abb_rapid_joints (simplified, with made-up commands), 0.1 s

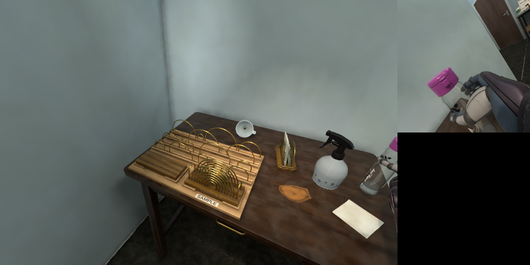R joints 38 30 1 72 -9 -36 115, 692 -443 898, 97 14 -17, 14 -99 0, 46, tips 12 9 104, 18 67 105, 3 67 105, -11 68 102, -23 63 91. Torso joints 522. Base. Head 14 32. Camera 138 18 1266, 82 20 -53, 24 -97 0
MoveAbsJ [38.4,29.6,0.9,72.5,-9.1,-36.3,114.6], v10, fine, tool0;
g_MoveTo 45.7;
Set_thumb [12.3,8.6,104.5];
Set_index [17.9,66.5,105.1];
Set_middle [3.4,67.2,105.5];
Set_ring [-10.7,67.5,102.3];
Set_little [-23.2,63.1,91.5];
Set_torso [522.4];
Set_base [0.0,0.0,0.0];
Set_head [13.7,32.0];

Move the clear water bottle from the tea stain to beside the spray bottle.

MoveAbsJ [38.3,29.1,1.1,72.1,-9.8,-35.8,114.8], v20, fine, tool0;
g_MoveTo 31.1;
Set_thumb [12.7,20.9,103.5];
Set_index [17.7,59.8,104.4];
Set_middle [3.5,63.0,104.8];
Set_ring [-9.9,66.2,102.2];
Set_little [-23.1,63.0,91.4];
Set_torso [523.3];
